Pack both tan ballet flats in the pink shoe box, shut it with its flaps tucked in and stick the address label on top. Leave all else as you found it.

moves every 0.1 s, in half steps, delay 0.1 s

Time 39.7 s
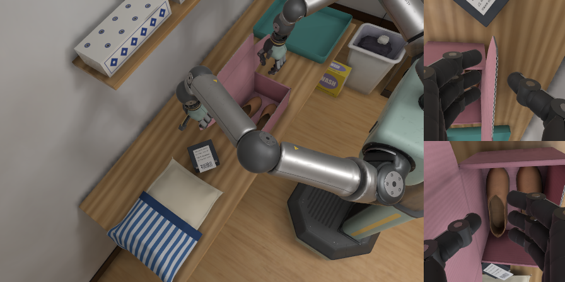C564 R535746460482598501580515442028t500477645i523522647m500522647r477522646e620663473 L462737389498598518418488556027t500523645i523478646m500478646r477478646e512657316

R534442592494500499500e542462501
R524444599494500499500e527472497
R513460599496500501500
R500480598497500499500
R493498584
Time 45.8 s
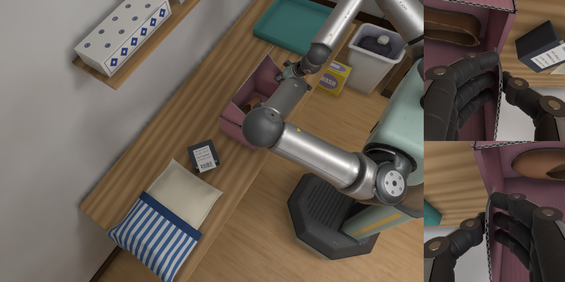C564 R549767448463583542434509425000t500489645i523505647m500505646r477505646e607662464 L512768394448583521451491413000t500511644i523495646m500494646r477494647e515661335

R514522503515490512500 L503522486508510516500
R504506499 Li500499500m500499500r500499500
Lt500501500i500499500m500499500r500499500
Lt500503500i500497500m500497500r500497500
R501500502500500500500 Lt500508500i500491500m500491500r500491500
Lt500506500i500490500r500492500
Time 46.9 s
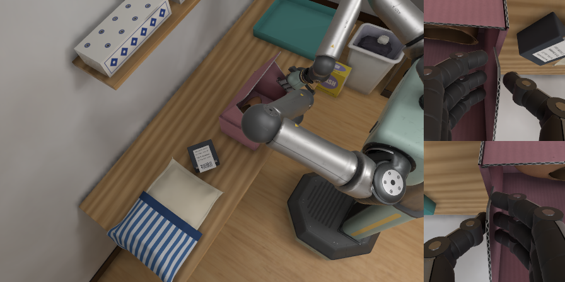C564 R550770448457578545437510423000t500489645i523505647m500505647r477505646e605664464 L515769391444578526448490415017t500519645i523484646m500484647r477484647e516660338

L551450476499500496500i500501500m500502500r500503500e544428502
R503498501 L548426485498502489500t500496500i500504500m500505500r500505500e533422459
L539404498497504485500e517430420
L524390515497504481500t500496501i500504501e510444398
L511378531497504478500t500499500i500499500m500501500e508456399
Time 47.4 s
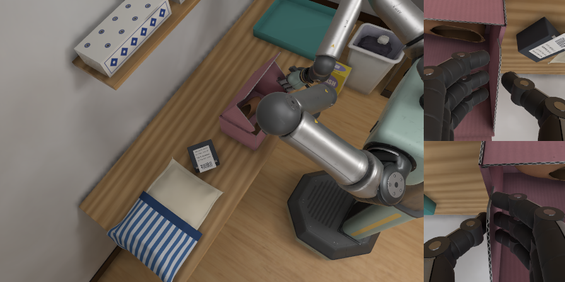C564 R551770448457578545437510423000t500489644i523505646m500505647r477505646e605664464 L527750388451583526445494416010t500516645i523487646m500488647r477488647e525641325

L500378548497506478500t500495498i500502499m500503499r500503499e508472421
L488388558498506479500t500498500i500501500m500501500r500500499e509482456
L476400573498504479500t500496498i500503499m500502499r500502499
L467414584498504479500t500493498i500505499m500504499r500504499
L458438592498504479500t500490496i500506498m500505498r500505498
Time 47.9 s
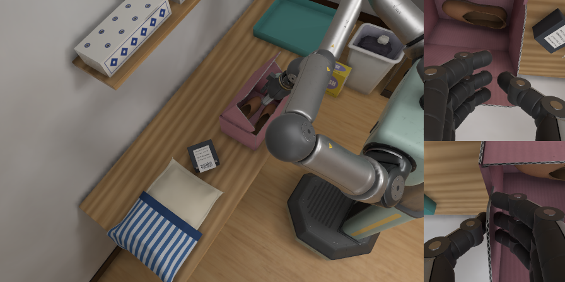C564 R551770448457578545437510423000t500489644i523505646m500505647r477505646e605664464 L524720404470592526442503419004t500512644i523489646m500490646r477490646e527636317

L453466596500504481500t500503502i500498501m500498501r500497501
L454498595500504481500t500505502i500497501r500496501e501524578
L461522583500506478500e497534576
L478536555501506476500
L499538524502506477500
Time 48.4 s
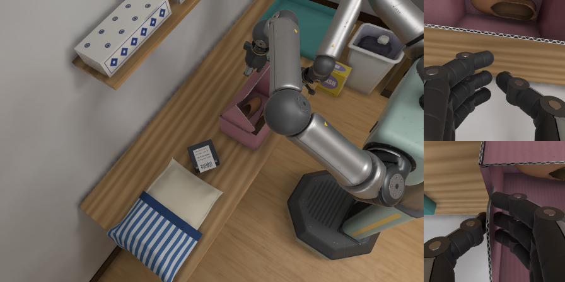C564 R551770448457578545437510423000t500489644i523505646m500505647r477505646e605664464 L513718428491596525440514422005t500512644i523490646m500489647r477490646e527643335

L522528493504504492500
L536518474509500506500
L543518467517500518500
L540524469519500526500
L537534473520500527500
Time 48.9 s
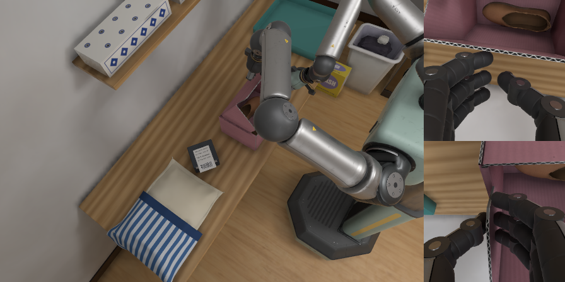C564 R551770448457578545437510423000t500489644i523506646m500505647r477505646e605664464 L520725426490594533437520425006t500513644i523489646m500489647r477489646e521646325

L531542477521500529500e493502483
L525550484521500532500i500499502
L521556489520500530500
L519560497519500526500i500498502
L517558503514500522500i500497502
